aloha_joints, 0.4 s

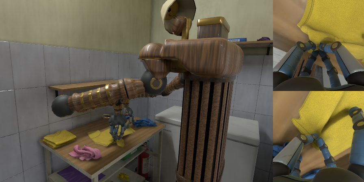R joints 49 68 -100 114 66 -90 67, 576 -154 30, -1 0 -100, 100 0 -1, 0, tips 0 -14 181, 116 0 177, 1 5 180, -116 0 177. L joints 41 75 -108 130 -114 87 79, 455 81 53, 1 0 -100, 97 -22 1, 4, tips 0 12 178, 15 0 179, -2 -11 180, -14 -2 178. Torso joints 329. Base. Camera -290 898 592, 57 -80 -17, -81 -59 3
[0.720, 1.307, -1.887, 2.277, -1.986, 1.512, 1.387, 0.02, 0.000, 0.012, 0.178, 0.015, 0.000, 0.179, -0.002, -0.011, 0.180, -0.014, -0.002, 0.178, 0.849, 1.178, -1.751, 1.996, 1.144, -1.578, 1.176, 0.00, 0.000, -0.014, 0.181, 0.116, 0.000, 0.177, 0.001, 0.005, 0.180, -0.116, 0.000, 0.177, 0.329, 0.000, 0.000, 0.000]

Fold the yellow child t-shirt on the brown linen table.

[0.721, 1.308, -1.886, 2.281, -1.984, 1.514, 1.389, 0.00, 0.000, 0.006, 0.175, 0.004, 0.000, 0.173, 0.000, 0.002, 0.172, -0.004, 0.000, 0.173, 0.850, 1.179, -1.748, 1.999, 1.138, -1.578, 1.179, 0.00, 0.000, -0.002, 0.174, 0.116, 0.000, 0.177, 0.001, -0.006, 0.173, -0.116, 0.000, 0.176, 0.329, 0.000, 0.000, 0.000]
